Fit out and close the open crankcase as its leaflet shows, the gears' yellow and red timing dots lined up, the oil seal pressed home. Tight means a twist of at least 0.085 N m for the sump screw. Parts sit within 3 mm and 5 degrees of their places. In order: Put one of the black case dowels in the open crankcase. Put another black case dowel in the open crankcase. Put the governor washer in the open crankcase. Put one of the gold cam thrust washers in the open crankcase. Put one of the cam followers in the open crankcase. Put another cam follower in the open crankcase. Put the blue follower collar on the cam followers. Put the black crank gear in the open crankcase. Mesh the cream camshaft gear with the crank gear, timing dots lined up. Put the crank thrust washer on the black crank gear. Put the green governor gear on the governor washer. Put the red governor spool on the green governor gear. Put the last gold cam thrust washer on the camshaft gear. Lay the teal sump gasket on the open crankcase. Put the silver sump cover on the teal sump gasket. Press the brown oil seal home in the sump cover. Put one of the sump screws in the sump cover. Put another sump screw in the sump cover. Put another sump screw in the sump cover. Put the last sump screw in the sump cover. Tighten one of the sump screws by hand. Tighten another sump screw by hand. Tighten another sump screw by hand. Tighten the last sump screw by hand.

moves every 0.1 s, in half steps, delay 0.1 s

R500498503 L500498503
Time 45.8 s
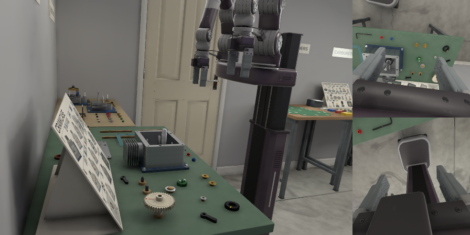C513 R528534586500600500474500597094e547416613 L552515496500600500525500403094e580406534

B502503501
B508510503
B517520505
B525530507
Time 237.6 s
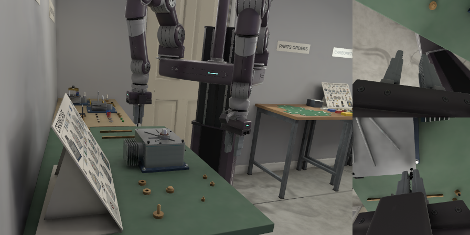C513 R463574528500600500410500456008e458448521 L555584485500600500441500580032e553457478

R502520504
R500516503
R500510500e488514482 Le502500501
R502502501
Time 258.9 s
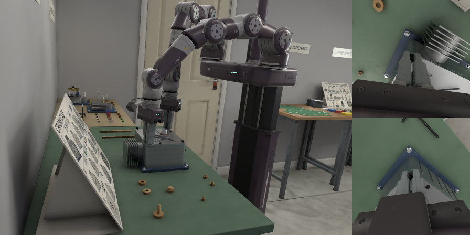C513 R494580540500600500594500467009e506457559 L479581487500600500440500580009e527478508

R503500500500498500508 L502500501500498500508
L502500501
hold
R502498501499492502500 L503498502500492500500
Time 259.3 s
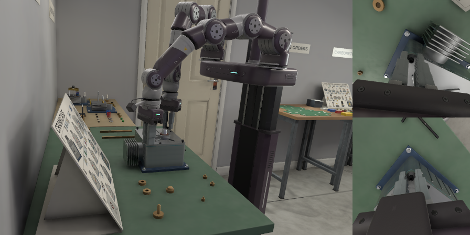C513 R494580540500600500594500467017e507457559 L479582487500600500440500580017e527478508

R502498501500454500500 L502498504500454500500
R502498501500412500500 L500498503500414500500
R502498501498394499500 L502498501500394500500
R500498503498390499500 L502498501500390500500
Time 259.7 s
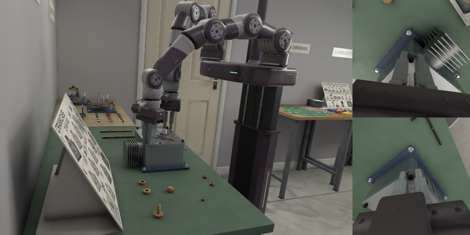C513 R495580540500600500599500511017e507457559 L479582487500600500412500547017e527478508

R500498503500390500500 L502498501500390500500
R502498501500390500500 L502498501500392500500
R502498501498388499500 L503498502500390500500
R502498501498388499500 L503498502500390500500
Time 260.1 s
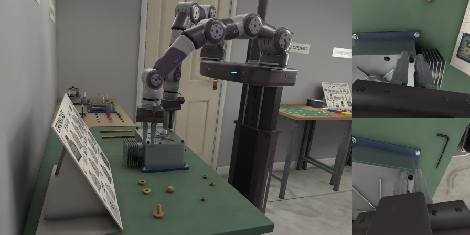C513 R494580540500600500559500581017e507457559 L479582487500600500406500467017e527478508

R502498501500390500500 L500498503500390500500
R502498501500390500500 L500498503500390500500
R502498501500390500500 L502498501500390500500
R500498500500388500500 L502498501500390500500
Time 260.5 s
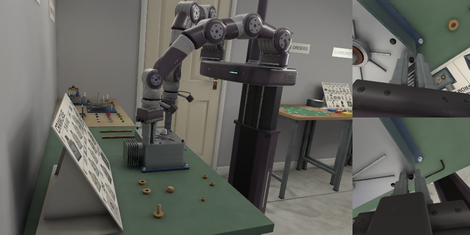C513 R495580540500600500480500598017e507457559 L479582487500600500460500408017e527478508

R502498501500388500500 L502498501500390500500
R500498503500390500500 L502498501500390500500
R500498503500390500500 L502496501500390500500
R502498501501390498500 L502496501500392500500
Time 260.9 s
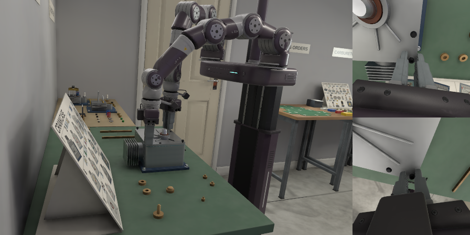C513 R494580540500600500420500559017e507457559 L479582487500600500532500405017e527478508

R502498501501390498500 L503498502500390500500
R502498501498390499500 L503498502500390500500
R500500503498390499500 L502498501499390502500
R500500503500390500500 L502498501499392502500
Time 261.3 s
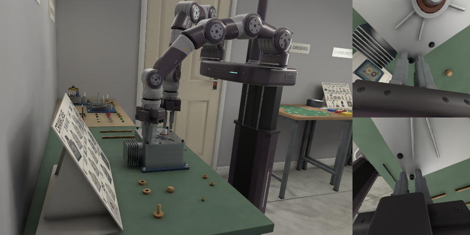C513 R494580540500600500404500471017e507457559 L479582487500600500595500469017e527478509

R502498501500390500500 L500498503502392501500
R502498501498388499500 L502498501502390501500
R502498501498390499500 L502498501500390500500
R502498501499390502500 L502496501500390500500
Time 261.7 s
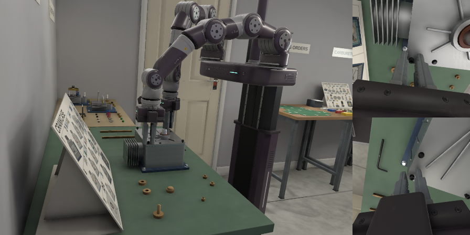C513 R494580540501600500457500410017e507457559 L479582487500600500588500548017e527478508

R502498501499388502500 L502496504500390500500
R502498501500390500500 L503498502500390500500
R502498501498390499500 L502498501500390500500
R502498501498396499500 L502498501500398500500
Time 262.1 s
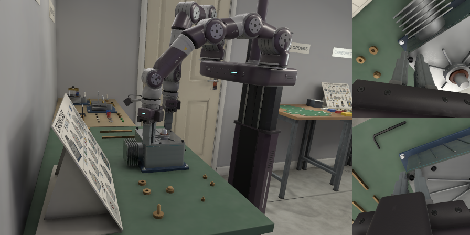C513 R494580540500600500538500408017e507457559 L479582487500600500524500597017e527478508

R500498503500436500500 L502498501500436500500
R502498501500476500500
R502498501
R502498501500502500484 L502498501499500502483
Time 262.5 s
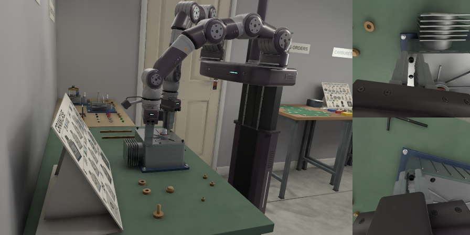C513 R494580540500600500571500430017e507456559 L479582487500600500485500599017e527478508

hold
hold
hold
hold
